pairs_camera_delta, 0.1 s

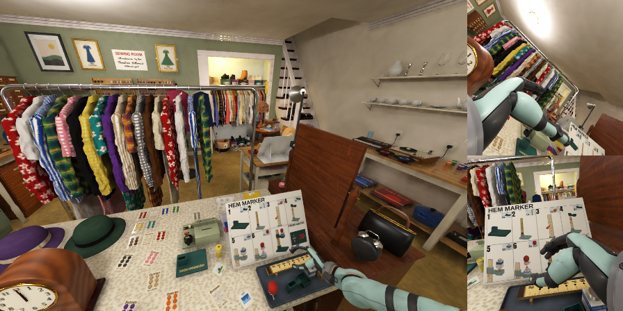R 240 410 623, -79 42 45, 17 -55 82, 40, tips 13 13 104, 20 65 105, 5 66 105. L -317 407 336, 78 -40 49, 62 57 -53, 81, tips 13 10 103, 18 -89 104, 3 -89 105. Base. Camera 778, 1 -91 -41

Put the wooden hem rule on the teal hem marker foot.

R: position x=+10 y=+14 z=+20 rotation rx=-2.2 ry=-1.9 rz=-9.4 grip=+1 thumb thumb_x=+0 thumb_y=+0 thumb_z=+0 index index_x=+0 index_y=+0 index_z=+0 middle middle_x=+0 middle_y=+0 middle_z=+0 | L: position x=+0 y=+0 z=+0 rotation rx=+0.1 ry=+0.0 rz=+0.0 | base forward=+0 left=+0 turn_left=+0.0
